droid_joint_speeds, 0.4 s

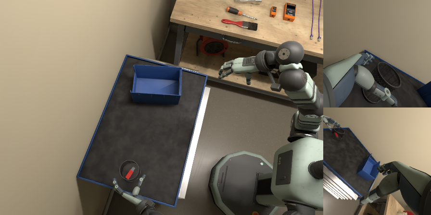R joints 161 -9 1 31 64 -95 -56, 475 -178 374, 0 0 -100, 100 0 0, 81, tips 13 -10 103, 18 89 104, 3 90 105, -11 90 102. L joints 85 37 118 48 34 -13 -23, 762 225 87, 36 -92 -15, -92 -38 12, 81, tips 13 24 96, 18 -102 96, 3 -102 98, -11 -103 94. Torso joints 623. Camera 625 271 1087, 9 -36 -93, -96 -28 2

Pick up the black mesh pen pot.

[0.00, 0.00, 0.00, 0.00, 0.00, 0.00, 0.00, 0.00, 0.000, 0.000, 0.000, 0.000, 0.000, 0.000, 0.000, 0.000, 0.000, 0.000, 0.000, 0.000, -0.09, -0.16, -0.05, -0.06, -0.16, 0.05, -0.01, 0.00, 0.000, -0.002, -0.004, 0.000, 0.013, 0.004, 0.000, 0.009, 0.000, 0.000, 0.006, 0.004, 0.000]
